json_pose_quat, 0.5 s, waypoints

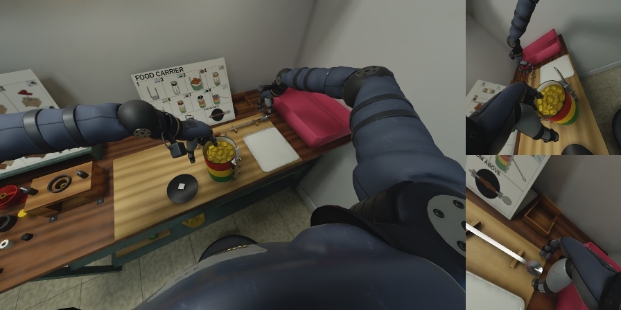R 674 -394 66, -21 -2 -98, 97 8 -21, 50, tips 15 14 125, 24 79 126, 7 80 126, -10 40 66, -22 39 59. L 423 -33 211, -2 -4 -100, -40 92 -3, 54, tips 16 1 125, 15 -92 127, 6 -44 74, -10 -40 65, -21 -39 59. Head -19 56. Camera 118 -23 619, 53 -18 -83, -33 -95 0
{"right": {"position": [0.674, -0.394, 0.066], "rotation": [0.072, -0.672, -0.733, 0.077], "gripper": 0.050, "thumb": [0.015, 0.014, 0.125], "index": [0.024, 0.079, 0.126], "middle": [0.007, 0.080, 0.126], "ring": [-0.010, 0.040, 0.066], "little": [-0.022, 0.039, 0.059]}, "left": {"position": [0.423, -0.033, 0.211], "rotation": [0.014, 0.203, -0.979, 0.017], "gripper": 0.054, "thumb": [0.016, 0.001, 0.125], "index": [0.015, -0.092, 0.127], "middle": [0.006, -0.044, 0.074], "ring": [-0.010, -0.040, 0.065], "little": [-0.021, -0.039, 0.059]}, "head": [-0.332, 0.976]}

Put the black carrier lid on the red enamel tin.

{"right": {"position": [0.674, -0.395, 0.066], "middle": [0.007, 0.079, 0.126]}, "left": {"position": [0.400, 0.059, 0.210], "rotation": [0.034, 0.020, -0.999, 0.004], "gripper": 0.046, "thumb": [0.016, -0.005, 0.125], "index": [0.015, -0.090, 0.125], "middle": [0.006, -0.044, 0.075], "ring": [-0.010, -0.040, 0.067], "little": [-0.021, -0.039, 0.060]}}
